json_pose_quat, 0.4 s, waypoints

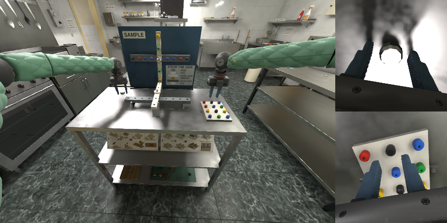R 787 -291 76, 0 0 -100, -3 -100 0, 32. L 941 363 16, 0 0 -100, -23 97 0, 53. Camera 151 1 429, 80 1 -61, 1 -100 0
{"right": {"position": [0.787, -0.291, 0.076], "rotation": [0.001, 1.000, -0.013, -0.001], "gripper": 0.032}, "left": {"position": [0.941, 0.363, 0.016], "rotation": [0.000, -0.117, 0.993, 0.000], "gripper": 0.053}}

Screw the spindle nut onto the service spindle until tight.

{"right": {"position": [0.787, -0.292, 0.076]}, "left": {"position": [0.941, 0.364, 0.014], "rotation": [0.001, -0.117, 0.993, 0.000], "gripper": 0.013}}
